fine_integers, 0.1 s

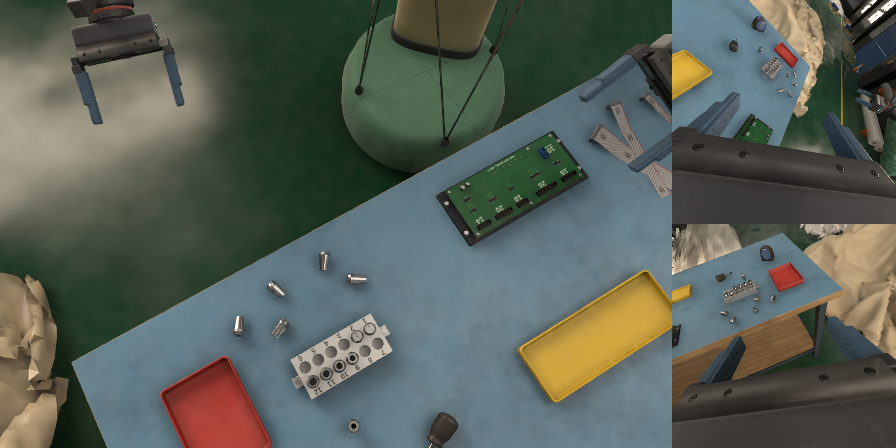R 722 -412 215, 76 44 -48, 51 -86 3, 110. L 620 244 285, 69 -60 -40, -44 -79 43, 110. Camera 1055 -26 949, -30 -7 -95, -26 97 1
72191,-41168,21536,-24120,-6833,-14433,11000,62001,24362,28542,22006,-2506,11915,11000

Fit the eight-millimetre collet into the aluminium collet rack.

74837,-37512,20894,-24552,-6437,-14220,11000,62067,24336,28498,21990,-2508,11914,11000
